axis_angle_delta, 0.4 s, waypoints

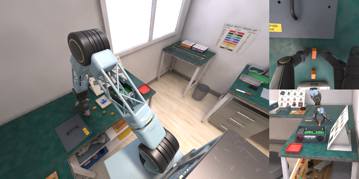R 663 256 27, 3 18 -98, 98 20 7, 30, tips 0 -28 175, 30 121 160, 0 26 178, -30 124 157. Camera 7 159 861, 57 -38 -73, -55 -84 0

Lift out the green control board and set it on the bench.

position: 0.1 -0.2 2.1; gripper: 3.0; thumb: 0.0 0.1 0.0; index: 0.0 0.3 -0.3; middle: 0.0 0.0 0.0; ring: 0.0 -0.1 0.1
